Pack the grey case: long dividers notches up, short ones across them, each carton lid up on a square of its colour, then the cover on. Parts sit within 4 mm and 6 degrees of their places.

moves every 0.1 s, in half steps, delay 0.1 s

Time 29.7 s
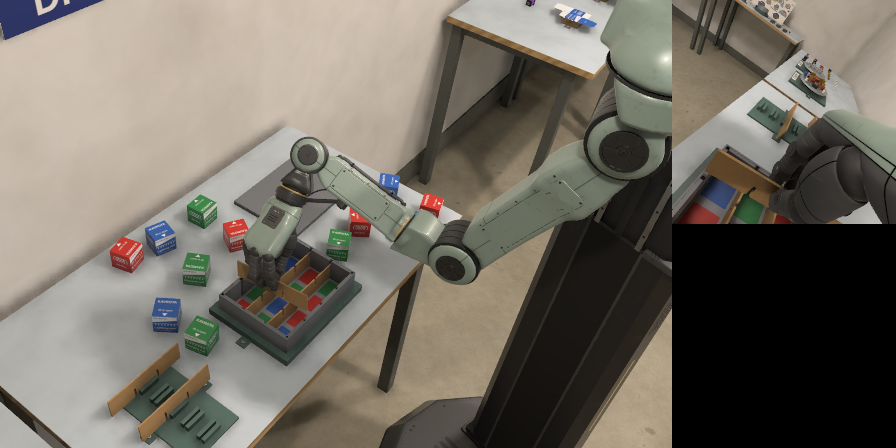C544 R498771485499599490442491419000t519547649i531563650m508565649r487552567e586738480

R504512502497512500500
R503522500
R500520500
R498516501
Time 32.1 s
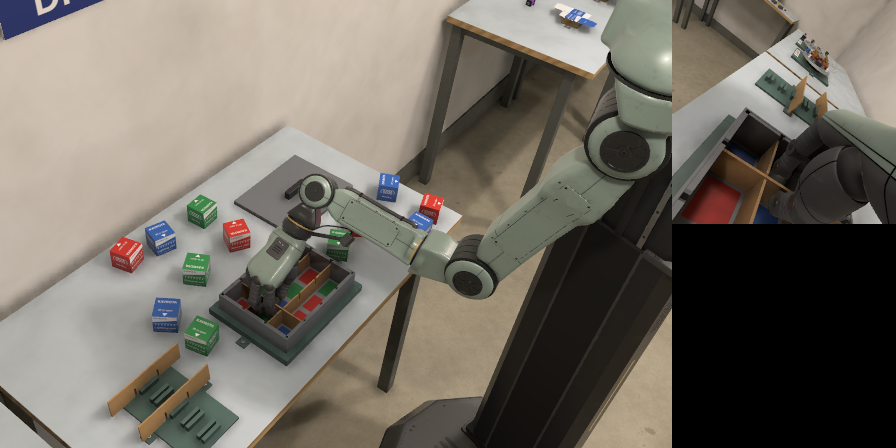C544 R498791485493600496436493424005t519543649i531567650m508569649r487552567e594742475

R499472498m500507500r500499506
R494454492500502500500i499503500m500503500r500499507
R490444483500506500500r500499506
R479452468500518500500r500498505
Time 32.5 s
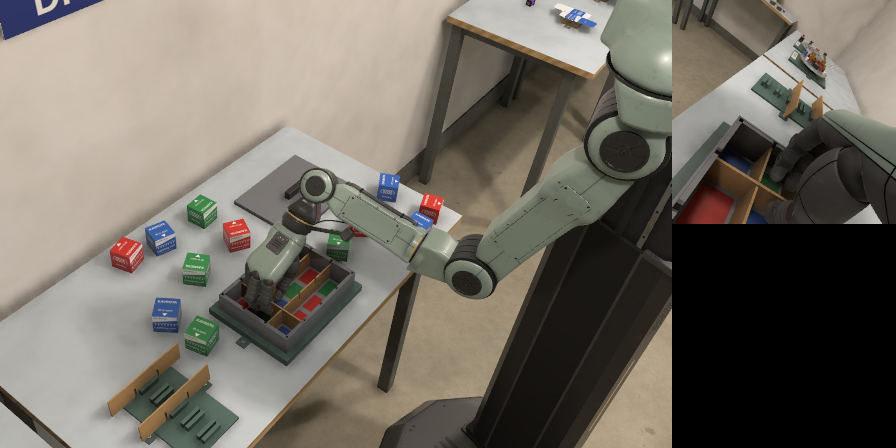C544 R497783484493600496435493425022t519536649i531576650m508577649r487550576e593742474

R470468455499528498500
R469480451499534498500
R470488452498536501500
R473492456500536503500
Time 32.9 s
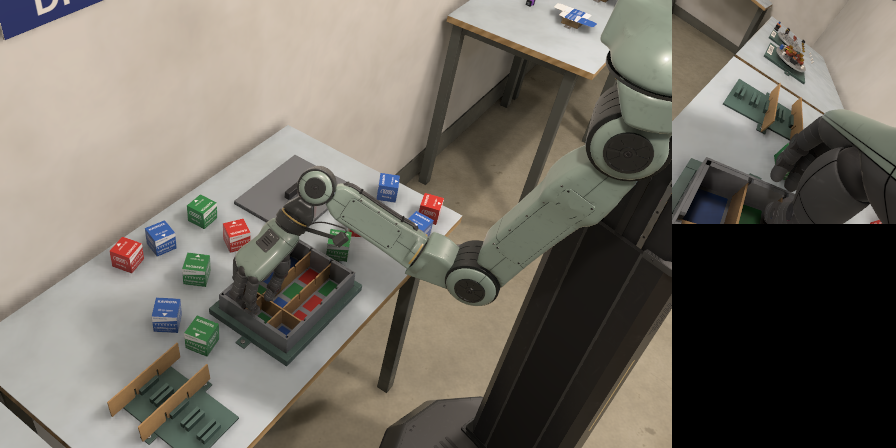C544 R492777476494600497422493438022t519535649i531576650m508577649r487548580e594743470

R471494457501534502500
R470496455500534500500
R470498455498536501500
R471498454500536503500
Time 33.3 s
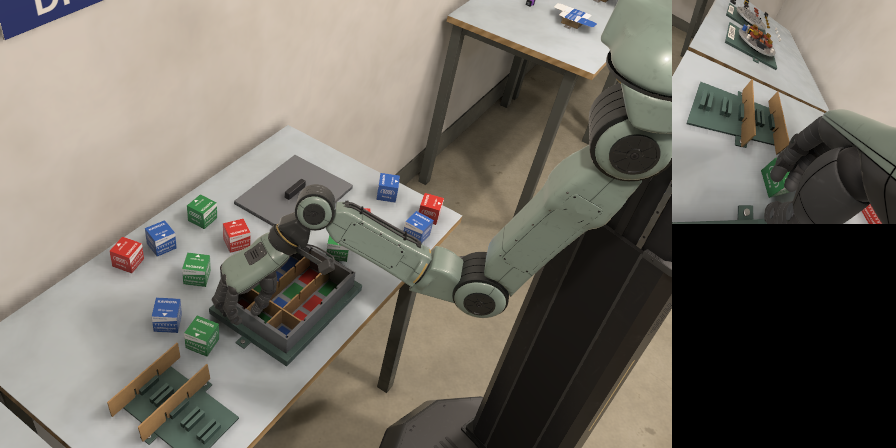C544 R485776466493600499408493461022t519535649i531576650m508577649r487548580e596744465

R471498454500534503500
R471498454498534501500
R470500455498536501500
R470500455501536502500
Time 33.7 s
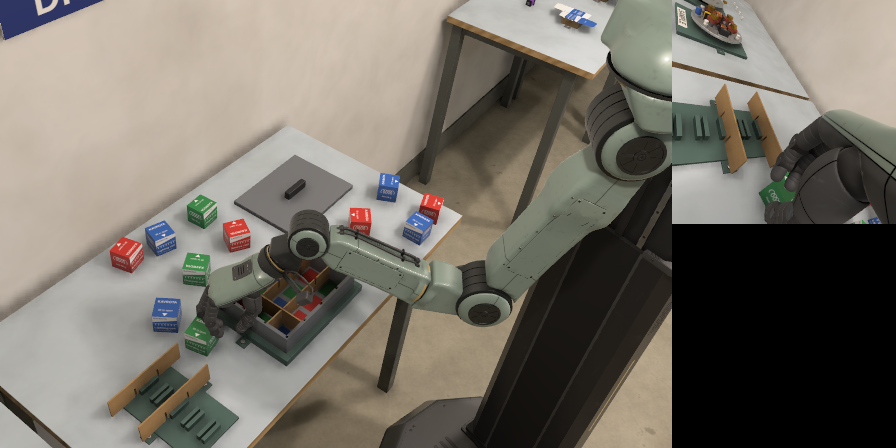C544 R478775455492600500401492491022t519535649i531576650m508577649r487548580e594744458

R470500455501534502500
R470502455498534501500
R470502455498536501500
R473504456500536500500
